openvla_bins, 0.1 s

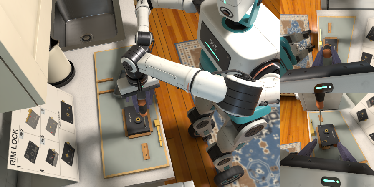R -5 29 1140, -7 98 20, -98 -11 18, 90. L 7 47 966, 9 56 82, -95 30 -11, 28. Base. Camera 1932, -9 -57 -82

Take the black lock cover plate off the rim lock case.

128 128 128 128 128 128 179 128 128 128 131 146 155 0 128 128 128
